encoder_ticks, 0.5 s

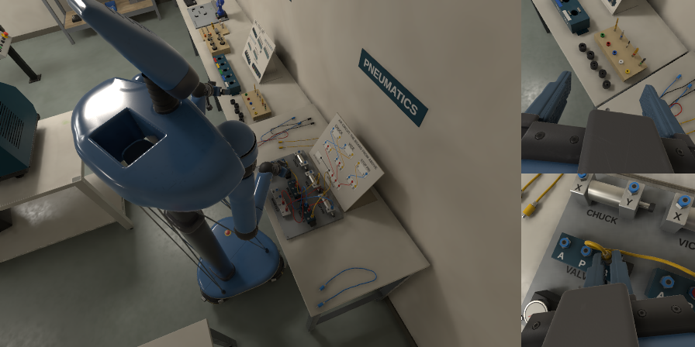R joints -23 -19 114 -18 -57 28, 440 -123 865, 66 0 -75, 0 -100 0, 11. L joints 20 5 140 0 -95 0, 502 371 1138, 72 26 -64, 34 -94 0, 94. Torso joints 736. Base. Camera -265 -687 2134, 39 43 -82, 63 -77 -10
1782,1826,3343,1841,1399,2371,11,2277,2103,3642,2048,969,2048,94,736,0,0,2048

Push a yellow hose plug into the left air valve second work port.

1783,1828,3353,1852,1375,2362,26,2278,2103,3645,2049,967,2047,94,735,0,0,2048
